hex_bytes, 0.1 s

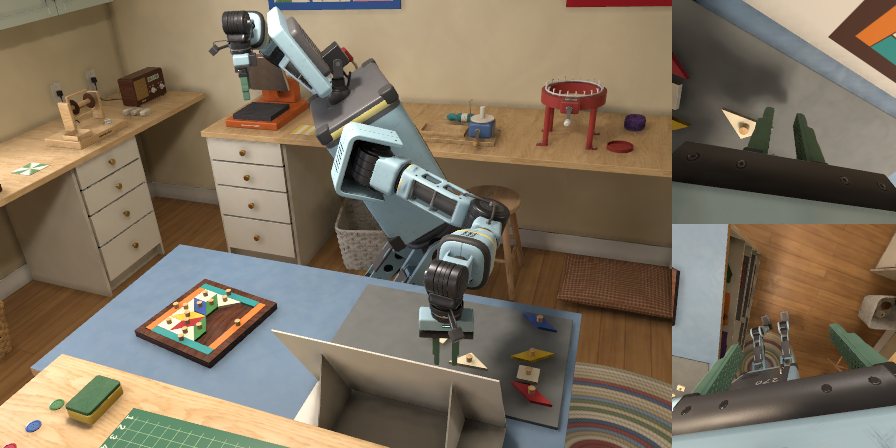R -326 524 1872, 0 100 0, -11 0 99, 110. L 166 902 1005, -1 100 0, -99 -1 15, 26. Base. Camera 971, -4 48 88, 100 8 0

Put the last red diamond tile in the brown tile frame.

80080080080080080000083B6D1802800800800C27800800800
